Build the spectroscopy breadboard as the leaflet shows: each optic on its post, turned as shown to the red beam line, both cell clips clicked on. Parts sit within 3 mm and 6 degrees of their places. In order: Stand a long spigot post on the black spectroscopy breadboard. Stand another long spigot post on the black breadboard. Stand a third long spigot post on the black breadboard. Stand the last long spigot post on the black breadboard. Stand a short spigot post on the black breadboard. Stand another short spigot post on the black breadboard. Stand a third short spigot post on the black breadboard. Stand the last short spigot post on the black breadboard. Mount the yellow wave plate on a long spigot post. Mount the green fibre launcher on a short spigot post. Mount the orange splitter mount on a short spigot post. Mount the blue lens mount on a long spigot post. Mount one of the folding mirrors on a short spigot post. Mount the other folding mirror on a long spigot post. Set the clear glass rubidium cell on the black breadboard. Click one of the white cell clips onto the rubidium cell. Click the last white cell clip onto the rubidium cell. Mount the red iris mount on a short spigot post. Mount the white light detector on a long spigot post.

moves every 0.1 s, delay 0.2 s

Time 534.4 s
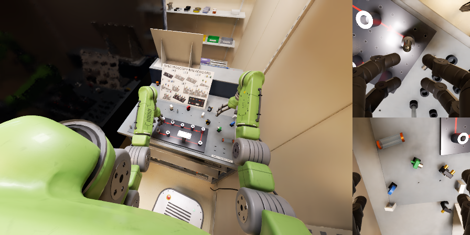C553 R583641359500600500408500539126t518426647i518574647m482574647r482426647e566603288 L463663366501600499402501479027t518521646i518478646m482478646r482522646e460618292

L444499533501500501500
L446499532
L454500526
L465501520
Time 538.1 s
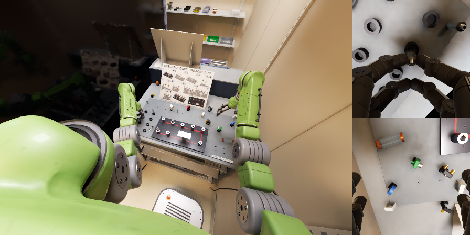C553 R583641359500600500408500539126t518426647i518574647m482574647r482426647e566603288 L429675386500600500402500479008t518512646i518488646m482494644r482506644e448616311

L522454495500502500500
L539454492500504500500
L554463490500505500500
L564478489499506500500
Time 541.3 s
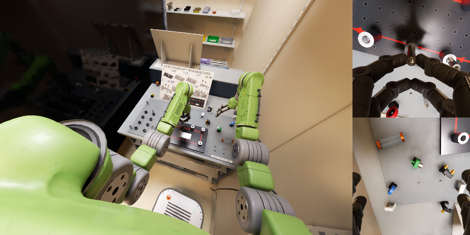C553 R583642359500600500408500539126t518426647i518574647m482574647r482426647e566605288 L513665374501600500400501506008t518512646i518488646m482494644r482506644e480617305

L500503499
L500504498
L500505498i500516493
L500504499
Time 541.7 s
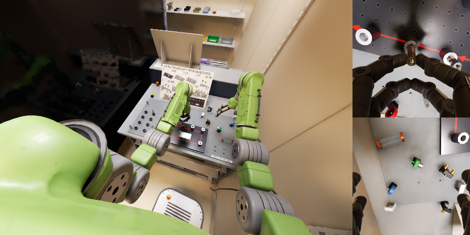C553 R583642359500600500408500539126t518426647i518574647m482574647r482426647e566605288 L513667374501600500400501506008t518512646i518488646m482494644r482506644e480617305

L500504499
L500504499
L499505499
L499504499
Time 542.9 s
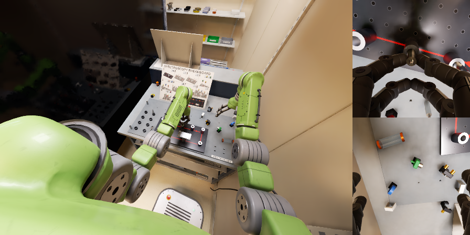C553 R583642359500600500408500539126t518426647i518574647m482574647r482426647e566605288 L513672374501600500400501506008t518512646i518488646m482494644r482506644e480620305

R513499494 Lt500499500i500501500m500501500r500499500
R526499491 Lt500501500i500499500m500499500r500501500
R536499488 Lt500502500i500499500m500498500r500502500
R542499486 Lt500502500i500498500r500502500
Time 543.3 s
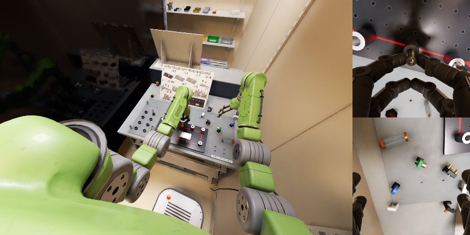C553 R588642358500600500408500539126t518426647i518574647m482574647r482426647e569605287 L513672374501600500400501506010t518513647i518487646m482493644r482507645e480620305

R540499486 L500497499t500503500i500498500m500497500r500503500
R530499489 L499488499t500508500i500492500m500490501r500511501
R518500492 L498479499t500507500i500493500m500489502r500511502
R508500495 L496478501500502500500i500495500m500490502r500510502
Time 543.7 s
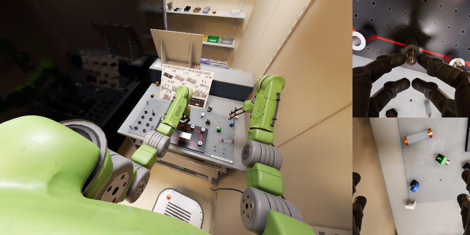C553 R603642353500600500408500539126t518426647i518574647m482574647r482426647e576604285 L512671374501600500400501506018t518517647i518483646m482489644r482511645e479619305

L491484504500506500500
L479491512500515500500r500503500
L466497519500524500500m500498500r500502500
L455499526500532500500
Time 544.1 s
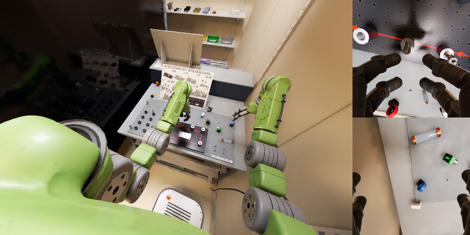C553 R606642352500600500408500539126t518426647i518574647m482574647r482426647e577604285 L508664377501600500401501516027t518522647i518479646m482479646r482521647e478615307

L447499530501537500500
R499499499501500500500 L444499530501539501500
L443499529501540501500
L443499528501540501500
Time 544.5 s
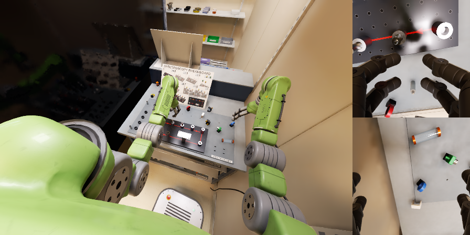C553 R606642352500600500408500539126t518426647i518574647m482574647r482426647e577605284 L488664389501600499422501562027t518522647i518479646m482478646r482522646e471610314

L445499527501539500500
L452499523501534500500
L462501518501526501500
L477507510501516501500
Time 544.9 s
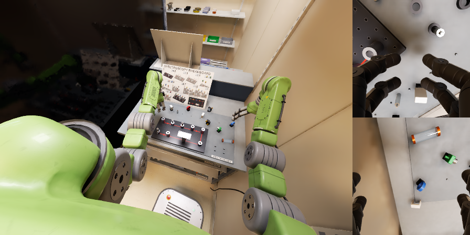C553 R606642352500600501408500539126t518426647i518574647m482574647r482426647e577605284 L466664401501600499465501594027t518522647i518479646m482478646r482522646e462603323

L491511503501507501500
L498509499
hold
L501499498501500500500
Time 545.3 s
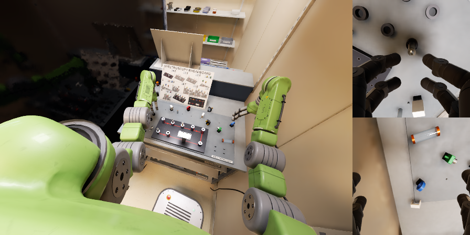C553 R606642352500600501408500539126t518426647i518574647m482574647r482426647e577605284 L459668404500600499479501598027t518522647i518479646m482478646r482522646e460602326

hold
hold
hold
hold
L501499498
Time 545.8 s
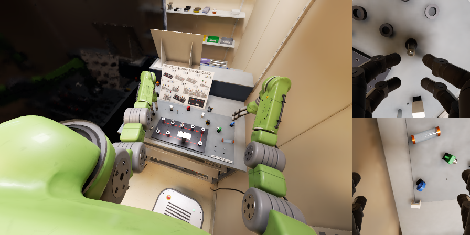C553 R606642352500600501408500539126t518426647i518574647m482574647r482426647e577605284 L459668404500600500479500598027t518522647i518479646m482478646r482522646e460603326

hold
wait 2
L501502498e501506502
L501507498e501508502
R500499498 L500514498e501508502
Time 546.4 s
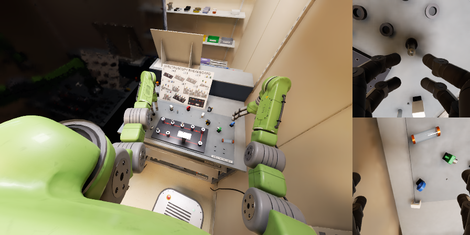C553 R606642352500600501408500539126t518426647i518574647m482574647r482426647e577605284 L460668404500600500479500598027t518522647i518479646m482478646r482522646e460604326

L500517499e500505502
L500516498
L500509499
L500504498
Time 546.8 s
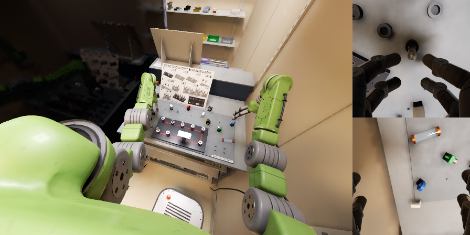C553 R606640352500600501408500539126t518426647i518574647m482574647r482426647e577603284 L460673403500600499479501598027t518522647i518479646m482478646r482522646e460605326

hold
hold
hold
hold
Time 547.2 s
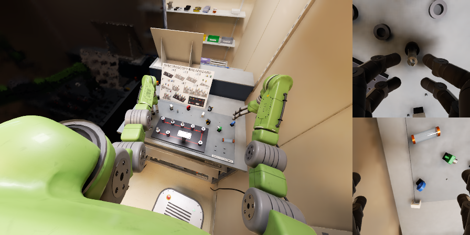C553 R606640352500600501408500539126t518426647i518574647m482574647r482426647e577603284 L460675403500600500479500598027t518522647i518479646m482478646r482522646e460606326

Lt500497500i500502500m500502500r500498500
L500499499t500491500i500508500m500508500r500492500
Lt500494500i500506500m500506500r500494500
Lt500496498i500507498m500506498r500493498
Lt500498500i500502500m500501500r500498500
Lt500496501i500504501m500503501r500496501
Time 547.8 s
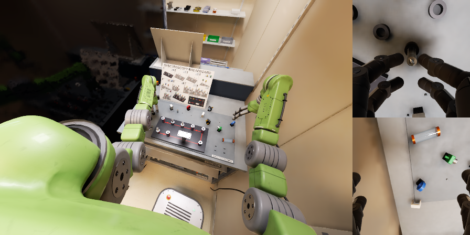C553 R606640352500600501408500539126t518426647i518574647m482574647r482426647e577603284 L460675403500600500479500598015t518515647i518484646m482484646r482516646e460605326

Lt500497501i500503501
Lt501500500i500501500m500504500r500496500
Lt500496498i500505498m500504498r500496498
Lt500492496i500511495m500508496r500491495
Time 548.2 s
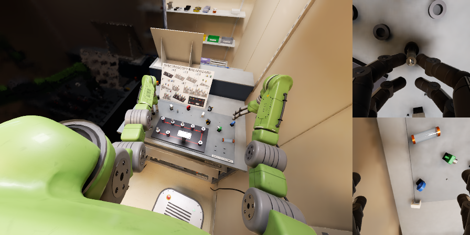C553 R606640352500600501408500539126t518426647i518574647m482574647r482426647e577603284 L460675404500600500479500598010t518513647i518486647m482487647r482512647e460605326

Lt500488495i500516493m500513494r500487494
Lt500488495i500517493r500488495
Lm500509496r500491496
hold
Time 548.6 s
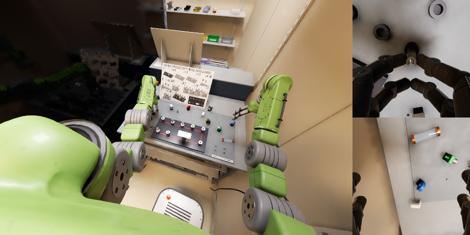C553 R606640352500600501408500539126t518426647i518574647m482574647r482426647e577603284 L460675403500600500479500598008t518511646i518488646m482493644r482505644e460605326

hold
hold
L500490499
L502480497
L509462492
